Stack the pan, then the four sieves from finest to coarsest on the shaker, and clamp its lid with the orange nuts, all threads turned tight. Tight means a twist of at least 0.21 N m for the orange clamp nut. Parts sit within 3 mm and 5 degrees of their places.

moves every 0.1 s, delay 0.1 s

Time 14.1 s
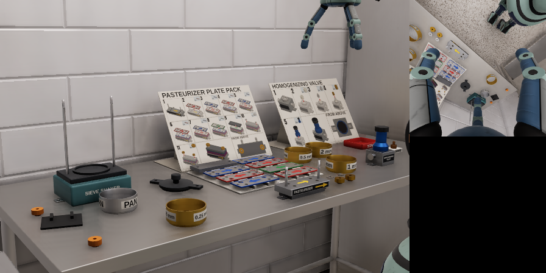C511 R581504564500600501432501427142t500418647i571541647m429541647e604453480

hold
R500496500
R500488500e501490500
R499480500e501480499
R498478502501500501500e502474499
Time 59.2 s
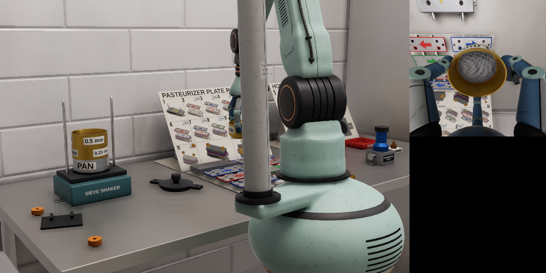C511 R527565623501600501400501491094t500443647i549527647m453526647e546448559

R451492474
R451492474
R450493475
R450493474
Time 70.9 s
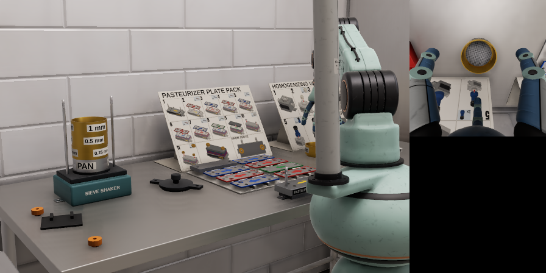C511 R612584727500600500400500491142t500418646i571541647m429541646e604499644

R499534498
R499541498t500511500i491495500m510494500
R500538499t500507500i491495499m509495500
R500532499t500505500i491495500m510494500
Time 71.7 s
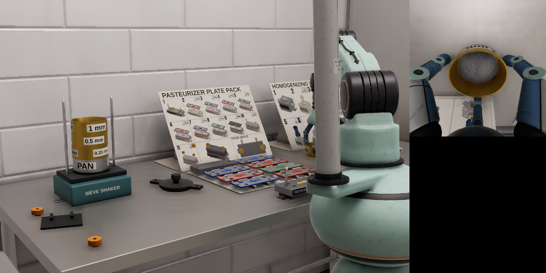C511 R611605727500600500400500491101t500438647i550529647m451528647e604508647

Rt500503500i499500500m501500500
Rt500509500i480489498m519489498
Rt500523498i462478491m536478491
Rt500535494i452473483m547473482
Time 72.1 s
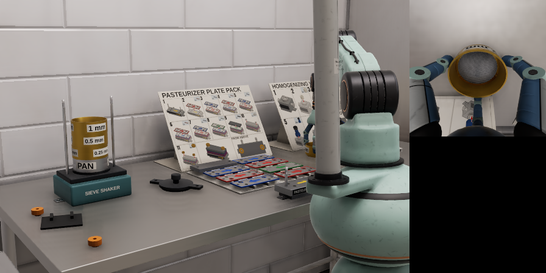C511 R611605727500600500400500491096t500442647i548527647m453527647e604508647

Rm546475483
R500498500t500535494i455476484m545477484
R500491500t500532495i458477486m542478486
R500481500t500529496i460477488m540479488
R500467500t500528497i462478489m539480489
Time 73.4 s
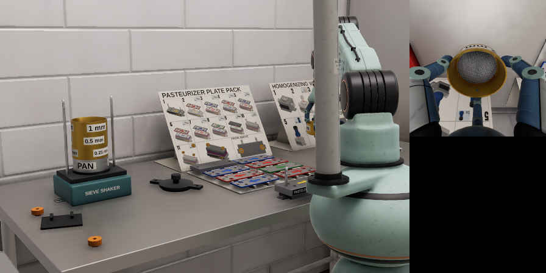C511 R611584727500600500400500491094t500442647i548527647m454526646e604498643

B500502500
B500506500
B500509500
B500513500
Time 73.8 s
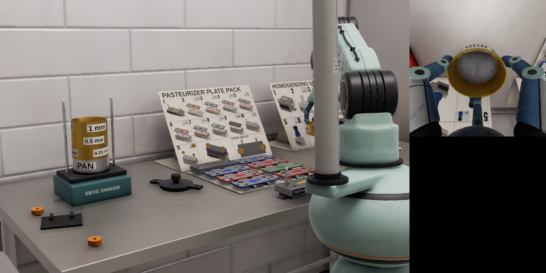C511 R610584726500600500400500491094t500442647i548527647m454526646e603498643

B500517500
B500520500
B500523500
B500526501
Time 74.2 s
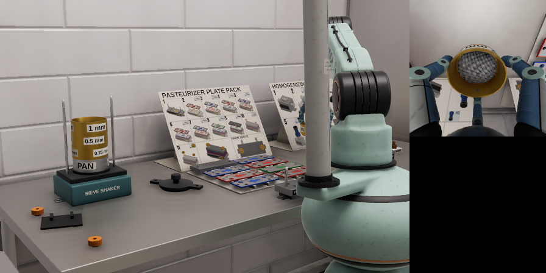C511 R604584721500600500400500491094t500442647i548527647m454526646e598498639

B500529501
B500531500
B500533500
B500535500
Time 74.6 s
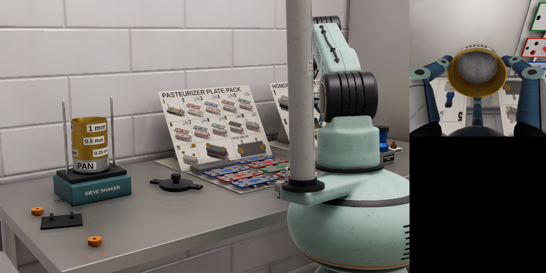C511 R593584714500600500400500491094t500442647i548527647m454526646e588498632

B500536501
B500538501
B500538500
B500538500
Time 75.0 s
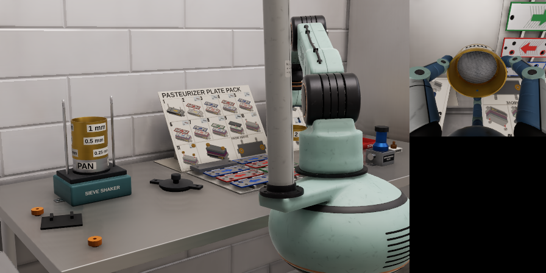C511 R580584705500600500400500491094t500442647i548527647m454526646e574498623

B500539500
B500539500
Ri464479490m537482490 B500538500
B500537501
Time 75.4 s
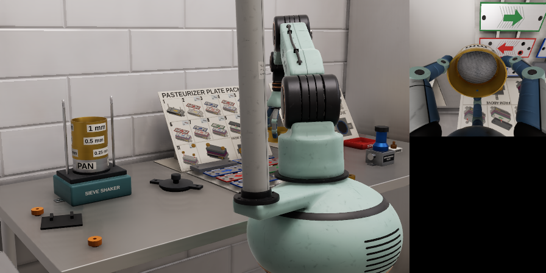C511 R566584695500600500400500491094t500442647i548527647m454526646e561498613

B500536501
B500534500
B500531500
B500528500
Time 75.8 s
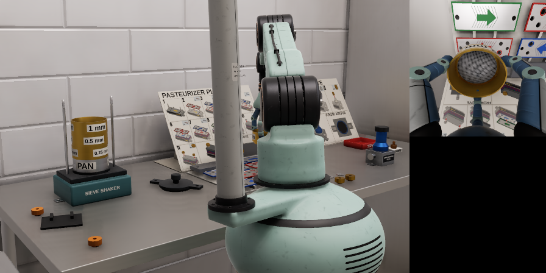C511 R553584686500600500400500491094t500442647i548527647m454526646e548498604

B500527501
B500524501
B500521500
B500517500
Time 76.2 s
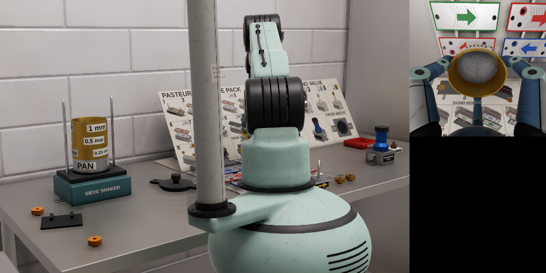C511 R544584680500600500400500491094t500442647i548527647m454526646e538498597

B500514500
B500510500
B500506500
hold
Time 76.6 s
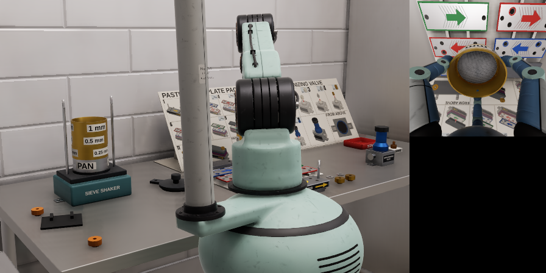C511 R539584676500600500400500491094t500442647i548527647m454526646e533498593

hold
hold
hold
hold
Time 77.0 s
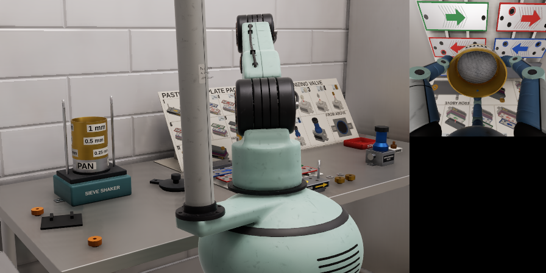C511 R540584677500600500400500491094t500442647i548527647m454526646e533498593

R491496490
R481491480
R471487471
R466485465
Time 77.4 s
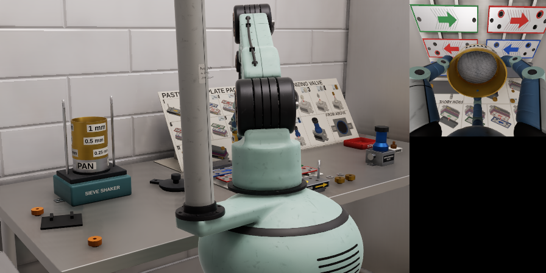C511 R534582671500600500400500491094t500442647i548527647m454526646e530492590

R463484462
R463484462
R464484463
R463484463
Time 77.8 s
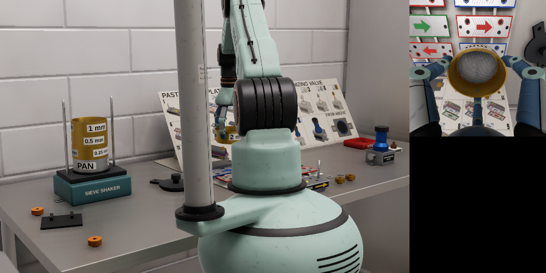C511 R518576655500600501400500491094t500442647i548527647m454526646e522476579

R464484464i464480491
R464484463
R463484463
R463485463
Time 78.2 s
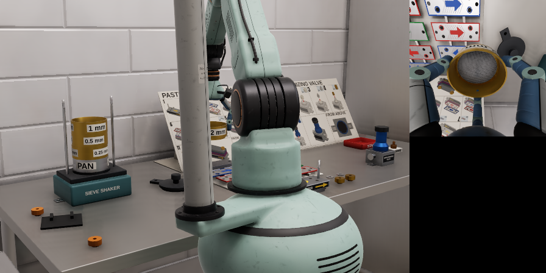C511 R502569639500600501400500491094t500442647i548527647m454526646e516464566

R463485463
R463484463
R463484463
R464484463
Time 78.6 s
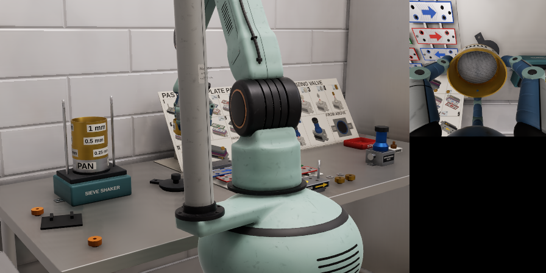C511 R486562623500600501400500491094t500442647i548527647m454526646e511456554

R463484463
R464484464499501500500
R464485464
R463485464
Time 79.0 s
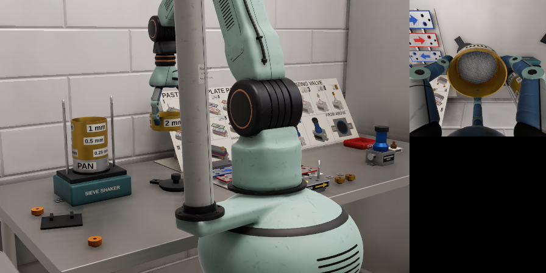C511 R469556607500600500400500492094t500442647i548527647m454526646e508451543

R463485464
R463484463
R463484463
R463485466500500500500
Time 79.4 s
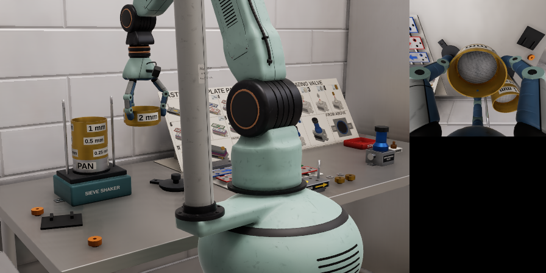C511 R453549591500600500400500492094t500442647i548527647m454526646e506449534

R457485475
R454487487
R456492510
R461496528
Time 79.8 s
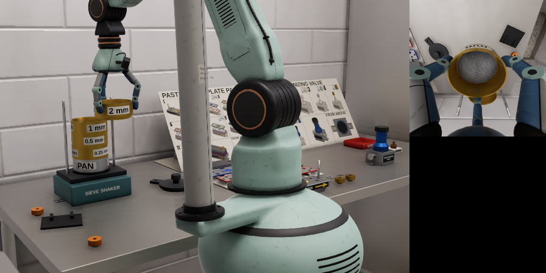C511 R435543583501600501400501492094t500442647i548527647m454526646e500450532

R471499532i463480490
R481500525
R491499513
hold
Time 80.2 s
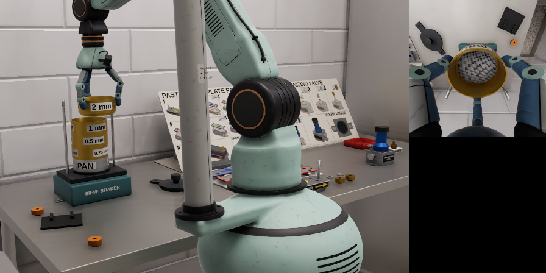C511 R424543594501600500400500492094t500442647i548527647m454526646e489458541

hold
hold
R492501511
R484503521
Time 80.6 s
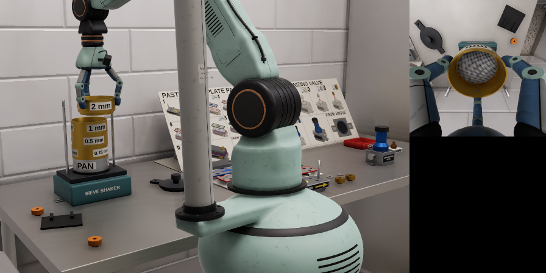C511 R423543595500600500400500492094t500442647i548527647m454526646e489458542

R480507526
R481510526
R488512516
R496512506
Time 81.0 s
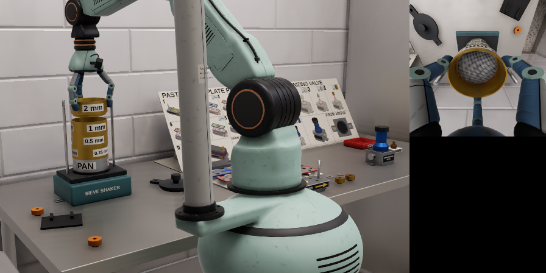C511 R415546606500600500400500492094t500442647i548527647m454526646e481467550

R500510500
R501509500
R500506500
hold
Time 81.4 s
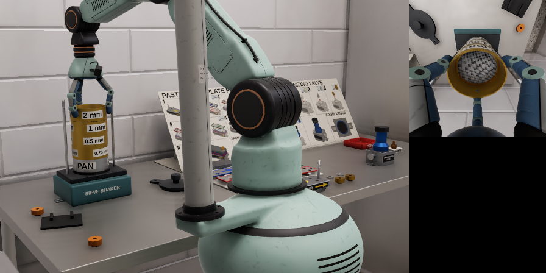C511 R415551607500600500400500492094t500442647i548527647m454526646e479469551

hold
Rt500519499i472485495m528486495
R500499500t500507500i490495500m510495500
R500498500t500499500i501500500m499500500
R500496500t500497500i502501500m497501500
R500493500t500495500i504502500m496502500
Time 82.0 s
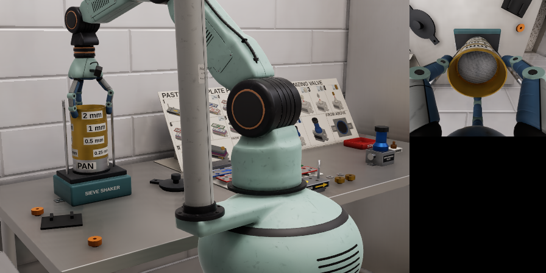C511 R415550607500600500400500492097t500441647i549528647m453527647e479469551

R501489499t500487500i511507500m487508500
R505481494500503500500t500490500m489507500
R510476486500506500500t500495500i506504500
R519480473500510500500t500501500
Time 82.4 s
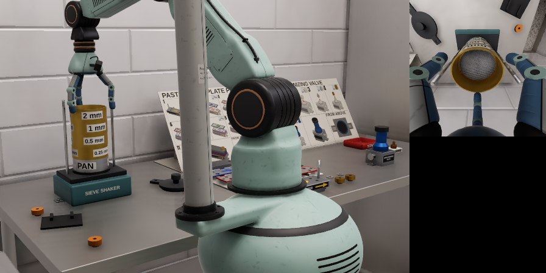C511 R416545606500600500400500493120t500430647i558533647m442533647e481467550

R526488463500513500500
R530494460500514500500
R534498462500515499500
R539500476499515499500
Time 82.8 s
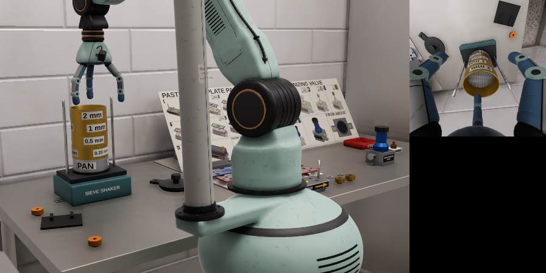C511 R426539591499600501401499511122t500431647i560534647m440534647e492455539

R543500493499514500500
R542502514499515500500
R538506530500515499500
R533516536500514499500
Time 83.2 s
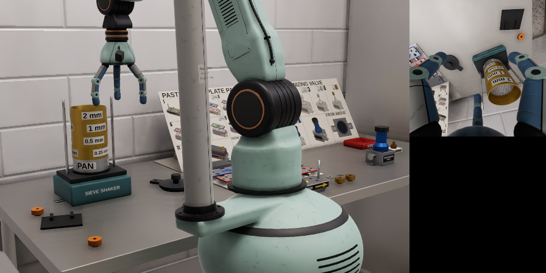C511 R443540587499600500406499533122t500431647i560534647m440534647e504448532

R529524534500514499500
R526532530500515500500
R523538526500515500500
R521539524501514499500
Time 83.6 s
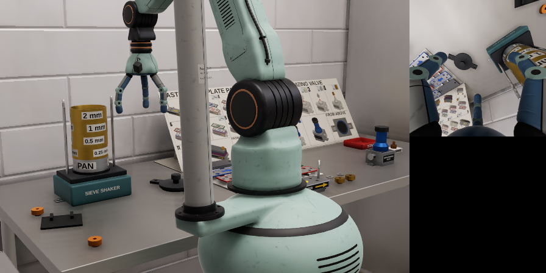C511 R457549602499600500415500553122t500431647i560534647m440534647e505451539

R522541524501514499500
R521540523500514500500
R521541523500515500500
R521540523501514500500
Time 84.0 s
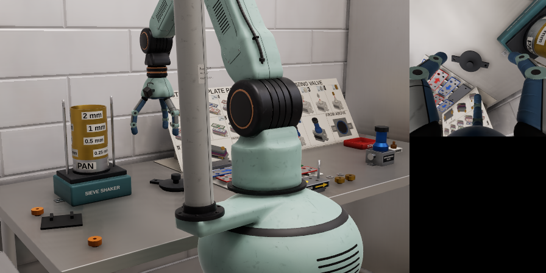C511 R466567612500600499428500570122t500431647i560534647m440534647e503456550

R520539523501513500500
R516531519501508500500
R511522513
R507512506
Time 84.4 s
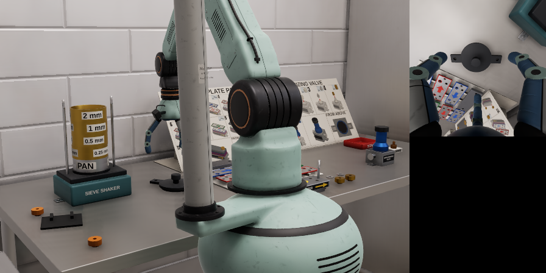C511 R475583621500600500442500581122t500431647i560534647m440534647e502464562

hold
hold
hold
R500508500500501500500t500507500i496498500m505498500
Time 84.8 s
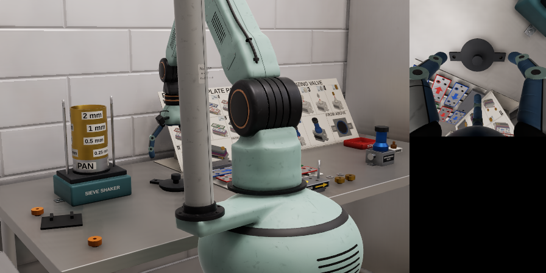C511 R476586623500600500442500581122t500431647i560534647m440534647e502466564

R500517500t500513500i490495500m510495500
R500521500i490495500m510494500
R500520500i491495500m510494500
R501519499t500503500i491494500m510494500
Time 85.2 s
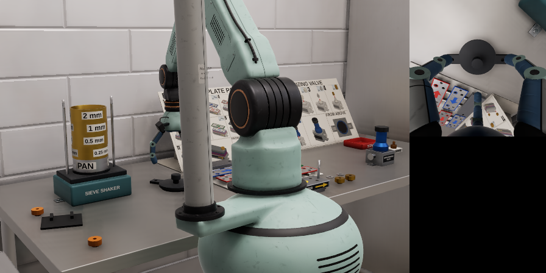C511 R476592623500600500443500582103t500442647i552530647m448530647e501468566

R501518499500501500500t500503500i490494500m510494500
R500516500t500505500i490494500m510494500
R500513500t500508500i490494500m510494500
R500510500t500508500i490494500m510494500
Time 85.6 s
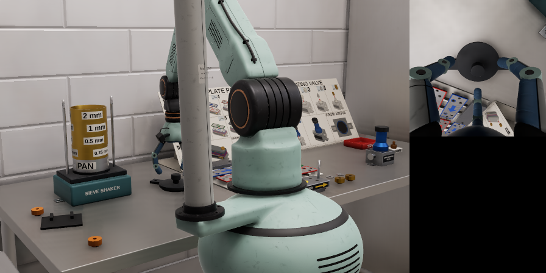C511 R477600623500600500443500582083t500446647i541524647m459523647e499472570

R500508500t500511500i489494500m511494500
R500505500t500512500i489494500m511494500
R500503500t500512500i489494500m511494500
Rt500513500i489493500m511494500
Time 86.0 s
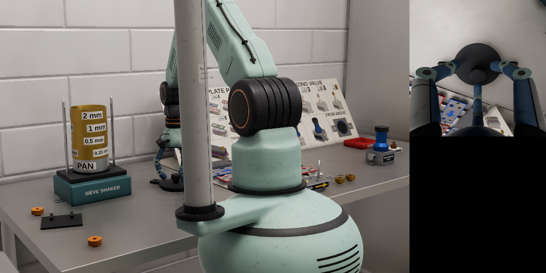C511 R477603623500600500443500582055t500459647i529517647m472516647e499474572

Rt500513500i490494500m509494500
Rt500513500i494497500m505497500
Rt500504499i495497498m505497498
Rt500510494i483491490m517490490
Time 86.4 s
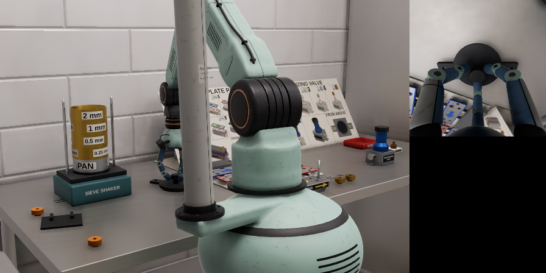C511 R477604623500600500443500582029t500475647i518510648m481510647e499475572

Rt500518489i472484480m528484480
Rt500526485i465481472m535481472
Rt500527484i465481471m536481471
Ri465481471m536481471
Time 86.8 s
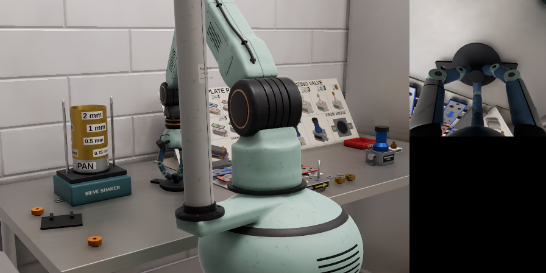C511 R477604623500600500443500582023t500478645i516508645m484508645e499475572

Rt500527484
R500498500m536481470
R500491500
R500480500500499500500
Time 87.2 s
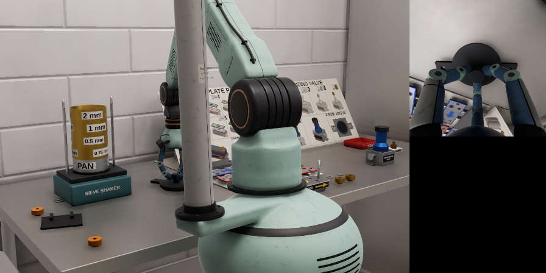C511 R477604623500600500443500582022t500478644i515508645m484508645e499475572

R500467499500496500500i465480471
R499456498500493500500
R495451493500489500500
R490452487500485500500
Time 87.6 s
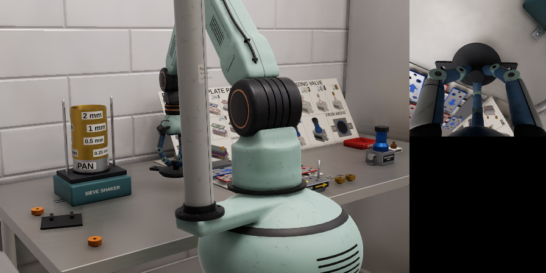C511 R476590623500600500439500579022t500478644i516508645m484508645e501467565

R484457478500483500500
R479462470499482499500
R477466466499482499500
R476467466499483500500
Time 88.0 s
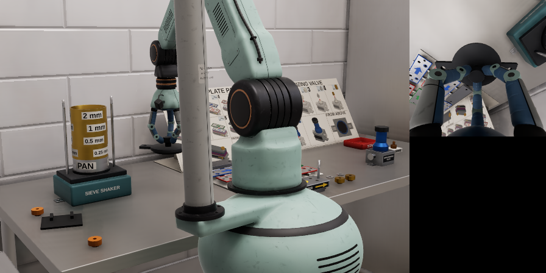C511 R470572613500600501422500562022t500478644i516508645m484508645e503457552

R476467466499483500500
R476467467499483500500
R476466467500483501500
R476466466500483501500
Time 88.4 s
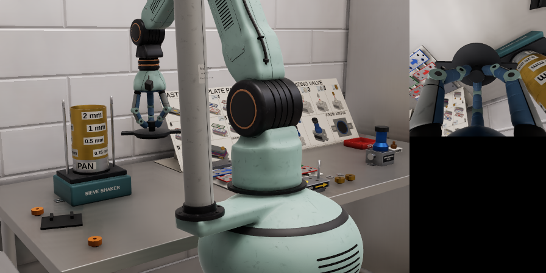C511 R459557599501600500408500540022t500478644i516508645m484508645e504451539

R476466465499483500500
R476467467499483500500
R474467470499483500500
R471468476499483500500
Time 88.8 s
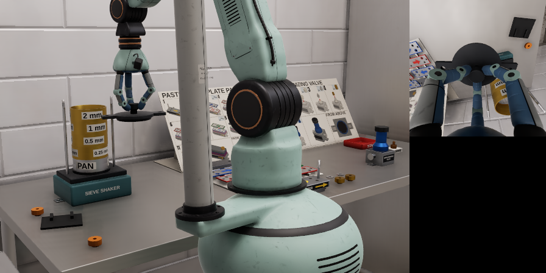C511 R449543584500600501401500515022t500478644i516508645m484508645e507447529

R465473494499486500500
R463482514499489500500
R469491524
R479498522500498501500
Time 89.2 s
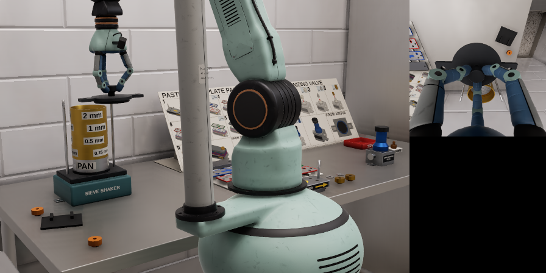C511 R435531580501600500400501493022t500478644i516508645m484508645e502449530

R491500513
hold
Rt500526485i465479470
hold
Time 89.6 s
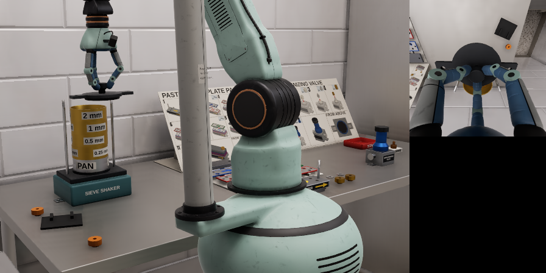C511 R429530587500600500400500491022t500478644i516508645m484508645e496452535

R499500502
R493500509500499500500
R486501519500498500500
R478502529
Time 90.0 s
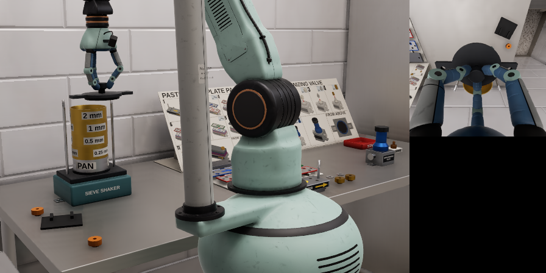C511 R428530588500600500400500491022t500478644i516508645m484508645e495453536

R473502535
R474502534
R479503529
R488505517
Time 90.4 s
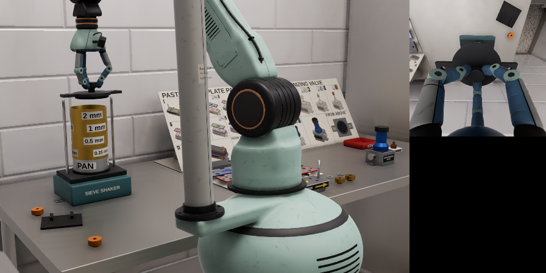C511 R418531602500600500401500490022t500478644i516508645m484508645e484463546

R495507506
R499507501
R500506500
R500503500
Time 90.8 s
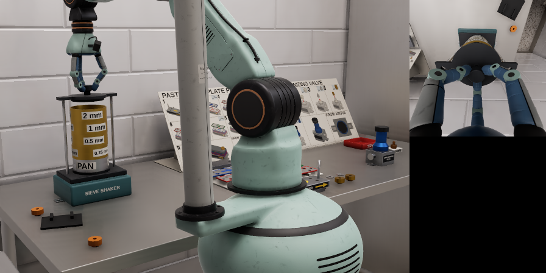C511 R415534606500600500401500490022t500478644i516508645m484508645e480468550

hold
hold
R501505500
R501511500
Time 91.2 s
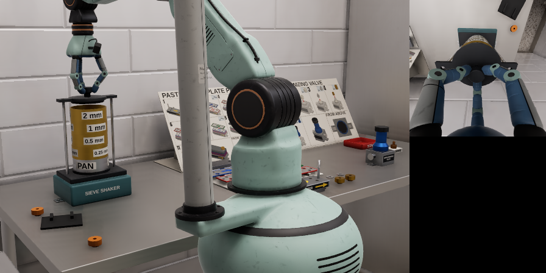C511 R415535607500600500401500490022t500478644i516508645m484508645e480468550

R500511500
R500508499
R500506500
R500505500
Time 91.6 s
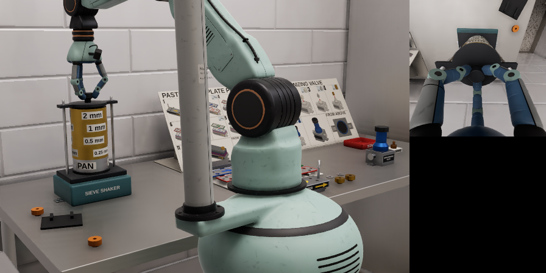C511 R415540606500600500401500490022t500478644i516508645m484508645e480468550

R501503500
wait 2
Rt500520490i472483479m528484479
R500501500t500507497i489494495m511494495
R500500500t500499500i501500500m499500500
R500498500t500497500i502502500m498502500
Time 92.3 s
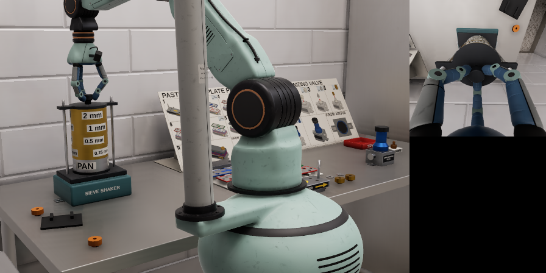C511 R415540606500600500401500490023t500478644i516508645m484508645e480468550

R500494500t500496500i504502500m496502500
R500489499t500481501i518511500m482511500
R495481491t500470501i528517500m472517500
R488477482t500477501i524515500m476515500
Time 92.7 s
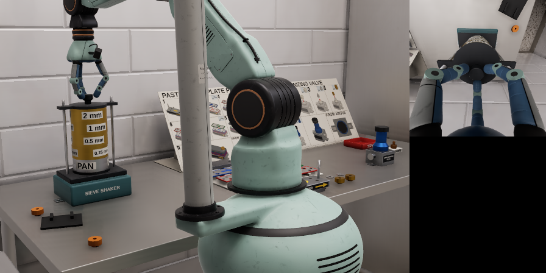C511 R415538606500600500401500490038t500470645i522512646m478512646e481468550

R480482469i514509500m486509500
R474491459
R472497454
R472500455500501500500
